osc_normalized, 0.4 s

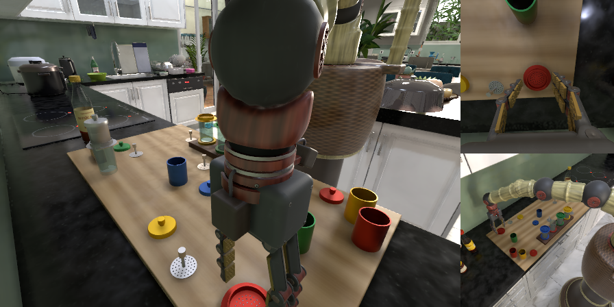R 809 307 62, 0 0 -100, -3 100 0, 70. Camera 952 423 341, -61 -66 -43, -74 67 1

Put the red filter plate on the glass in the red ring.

[0.006, 0.000, -0.093, -0.002, 0.004, 0.000, 0.54]
